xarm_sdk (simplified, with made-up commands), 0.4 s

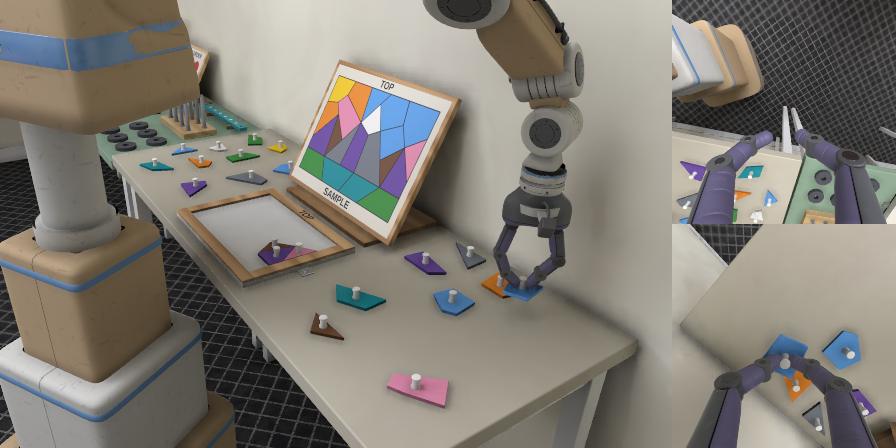R 241 -659 66, 0 -1 -100, -26 96 -1, 6, tips 0 -11 146, 0 12 147. L 270 409 172, 0 0 -100, 26 97 0, 25, tips 0 21 146, 0 -21 146. Base. Camera -551 -731 528, 80 39 -45, 45 -89 2
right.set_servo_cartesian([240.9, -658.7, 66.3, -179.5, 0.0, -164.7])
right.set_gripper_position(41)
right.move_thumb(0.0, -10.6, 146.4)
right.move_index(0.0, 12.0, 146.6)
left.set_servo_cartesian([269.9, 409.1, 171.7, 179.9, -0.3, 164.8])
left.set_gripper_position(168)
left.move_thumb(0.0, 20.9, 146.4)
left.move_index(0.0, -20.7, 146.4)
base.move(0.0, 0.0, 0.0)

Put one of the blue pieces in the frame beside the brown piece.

right.set_servo_cartesian([244.0, -588.5, 77.6, -180.2, -0.2, -147.5])
right.set_gripper_position(0)
right.move_thumb(0.0, -7.6, 145.8)
right.move_index(0.0, 6.7, 144.5)
left.set_servo_cartesian([270.0, 409.2, 171.7, 179.9, -0.3, 164.9])
left.move_index(0.0, -20.6, 146.7)
base.move(-0.1, -0.1, 0.0)
